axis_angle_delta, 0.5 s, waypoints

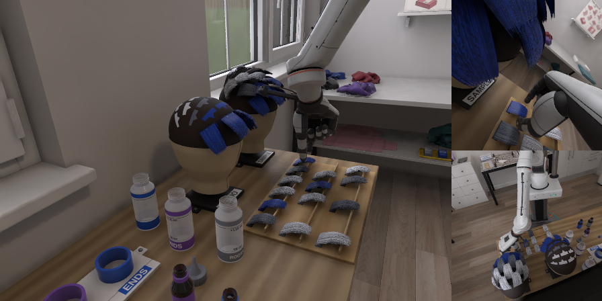R 644 -273 62, 0 0 -100, 28 -96 0, 26, tips 21 33 177, 21 100 178, 9 61 105, -14 57 94, -30 55 84. Base. Camera 189 511 449, 66 -64 -39, -71 -70 -4

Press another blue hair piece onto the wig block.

position: 0.3 -0.6 -2.7; rotation: -0.39 -0.79 -0.47 0.1; gripper: 1.7; thumb: 0.0 0.5 0.0; index: 0.0 -0.7 0.0; middle: 0.0 0.0 0.0; ring: 0.0 0.0 -0.1; little: 0.0 0.0 0.0
base: 0.0 0.0 0.0
